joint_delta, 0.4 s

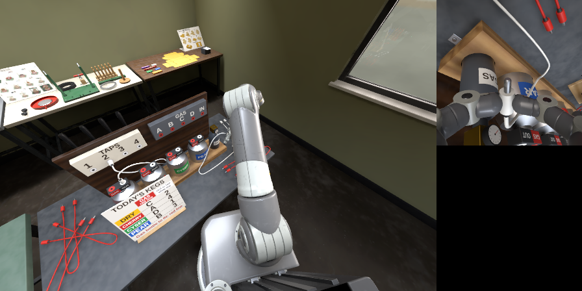R joints -2 54 -33 79 -98 -96 -2, 660 -59 962, -8 51 -86, -96 19 20, 10, tips 0 -20 158, 30 94 176, 0 13 160, -30 94 176. Torso joints 803. Base. Camera 15 141 1668, 62 -12 -77, -19 -98 0

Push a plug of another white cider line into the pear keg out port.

R604430601613645431515490t500515492i500500500m500476484r500500500
